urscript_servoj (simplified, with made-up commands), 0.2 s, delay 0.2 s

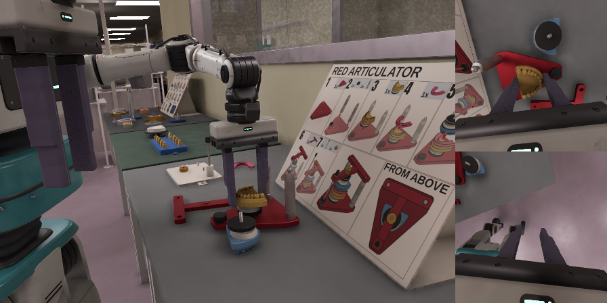R joints -27 122 50 120 124 -91 52, 345 -275 1138, 0 0 -100, -3 -100 0, 43. L joints 97 17 -103 80 99 -81 -5, 512 66 958, 0 0 -100, -91 -41 0, 57. Torso joints 405. Base. Camera 557 -610 1238, -11 96 -25, 99 10 -7
right: servoj([-0.4749, 2.1317, 0.8764, 2.0872, 2.1566, -1.5900, 0.9138])
right: rq_move(170)
left: servoj([1.6967, 0.3018, -1.7983, 1.3914, 1.7218, -1.4072, -0.0814])
left: rq_move(141)
set_torso([0.405])
set_base([0.000, 0.000, 0.0000])

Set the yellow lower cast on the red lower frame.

left: servoj([1.6852, 0.3006, -1.8022, 1.3895, 1.7126, -1.3982, -0.0808])
left: rq_move(117)
set_base([0.000, 0.000, 0.0001])
